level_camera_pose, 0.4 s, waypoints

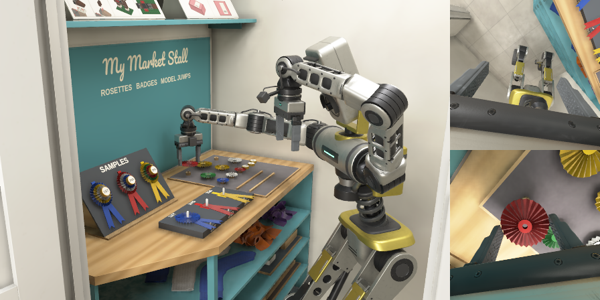R -154 597 1916, 0 100 0, 85 0 52, 74. L 177 342 1289, 0 100 0, -24 0 97, 110. Base. Camera 1533, 0 27 96, 100 0 0
R462649729500600500585500552074 L544585572500600500476500597110 B500500500

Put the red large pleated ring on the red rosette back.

R470646694500600500585500552074
